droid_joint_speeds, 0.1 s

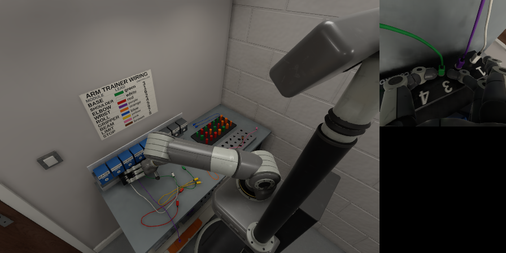R joints -44 71 -33 103 -24 -50 13, 686 241 59, 54 38 -75, -4 90 43, 20, tips 0 -24 158, 30 99 174, 0 19 160, -30 108 171. Torso joints 965. Base. Camera -52 457 1084, 55 -50 -67, -68 -73 -2

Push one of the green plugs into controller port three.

[0.00, 0.00, 0.00, 0.01, 0.01, -0.01, 0.00, 0.81, 0.000, 0.011, -0.007, 0.000, 0.030, -0.020, 0.000, 0.000, 0.000, 0.000, 0.030, -0.029, 0.000, 0.000, 0.000, 0.00]
